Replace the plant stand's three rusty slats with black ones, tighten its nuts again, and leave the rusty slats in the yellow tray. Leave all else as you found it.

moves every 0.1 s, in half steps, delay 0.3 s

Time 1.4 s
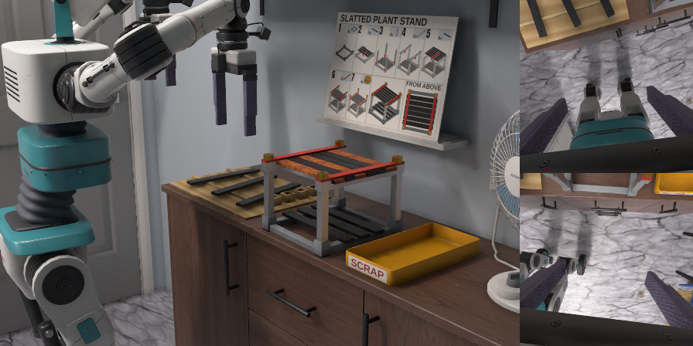C516 R484578623500600500549500413128e447528560 L433563701500600500549500413128e395509764

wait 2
R501502498500504500500
R501508496502508501500
R500512494504514501500
R501518492505518504500e494520487
R503522490507522504500e492522487
R502528492507528504500e494530486
R499534496508532507500e496538486
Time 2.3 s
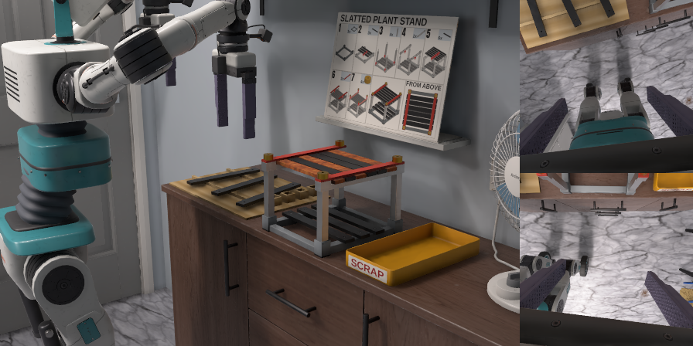C516 R485580622500600501544501410128e447531559 L433563701500600500549500413128e395509764

R497540501510532509500e498546487
R498544506510534509500e501552490
R495546515509536511500e504554493
R492550525508536513500e511556499
R491552535508534515500e514560502
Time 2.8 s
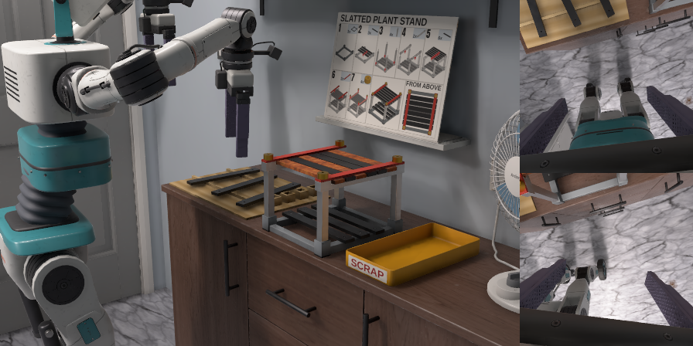C516 R485588621495599510518511402128e446541555 L433563701500600500549500413128e395509764

R489552547508532515500e520562511 Le500496500
R486550558507530517500e524562516
R482546570505528516500e535558530
R478542577503524516500e538552537
R473536584501520515500e541544542
